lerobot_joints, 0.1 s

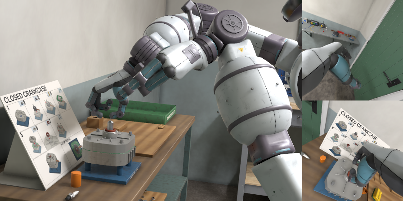R joints 136 20 -109 104 66 -71 90, 738 97 1045, 0 -1 -100, 100 3 0, 9, tips 24 37 134, 26 79 136, 9 55 93. L joints 36 56 33 139 25 -115 109, 531 589 1230, 79 4 -61, 9 -100 4, 68, tips 21 2 153, 21 -118 155, 9 -54 93. Torso joints 439. Base. Camera 272 1553 1380, 21 -96 -17, -97 -23 7
{"right_j1.pos": 135.7, "right_j2.pos": 19.7, "right_j3.pos": -108.5, "right_j4.pos": 104.3, "right_j5.pos": 65.8, "right_j6.pos": -70.9, "right_j7.pos": 89.7, "right_grip.pos": 8, "right_thumb_x.pos": 24.2, "right_thumb_y.pos": 37.4, "right_thumb_z.pos": 133.5, "right_index_x.pos": 26.5, "right_index_y.pos": 79.1, "right_index_z.pos": 135.8, "right_middle_x.pos": 8.7, "right_middle_y.pos": 54.5, "right_middle_z.pos": 92.9, "left_j1.pos": 36.2, "left_j2.pos": 56.1, "left_j3.pos": 33.4, "left_j4.pos": 138.7, "left_j5.pos": 25.3, "left_j6.pos": -115.0, "left_j7.pos": 108.6, "left_grip.pos": 57, "left_thumb_x.pos": 21.2, "left_thumb_y.pos": 2.4, "left_thumb_z.pos": 153.4, "left_index_x.pos": 21.1, "left_index_y.pos": -118.2, "left_index_z.pos": 154.5, "left_middle_x.pos": 8.8, "left_middle_y.pos": -53.9, "left_middle_z.pos": 92.9, "t1.pos": 439.2, "forward.pos": 0.0, "left.pos": 0.0, "turn_left.pos": 0.0}

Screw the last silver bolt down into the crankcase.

{"right_j1.pos": 135.0, "right_j2.pos": 22.9, "right_j3.pos": -107.7, "right_j4.pos": 105.8, "right_j5.pos": 65.3, "right_j6.pos": -64.8, "right_j7.pos": 80.1, "right_grip.pos": 8, "right_thumb_x.pos": 24.2, "right_thumb_y.pos": 37.5, "right_thumb_z.pos": 133.5, "right_index_x.pos": 26.4, "right_index_y.pos": 79.2, "right_index_z.pos": 135.8, "right_middle_x.pos": 8.7, "right_middle_y.pos": 54.7, "right_middle_z.pos": 92.4, "left_j1.pos": 36.3, "left_j2.pos": 56.2, "left_j3.pos": 33.4, "left_j4.pos": 138.7, "left_j5.pos": 25.3, "left_j6.pos": -115.1, "left_j7.pos": 108.7, "left_grip.pos": 57, "left_thumb_x.pos": 21.2, "left_thumb_y.pos": 1.5, "left_thumb_z.pos": 153.4, "left_index_x.pos": 21.2, "left_index_y.pos": -117.8, "left_index_z.pos": 154.2, "left_middle_x.pos": 8.8, "left_middle_y.pos": -53.9, "left_middle_z.pos": 93.0, "t1.pos": 439.3, "forward.pos": 0.1, "left.pos": 0.0, "turn_left.pos": 0.0}
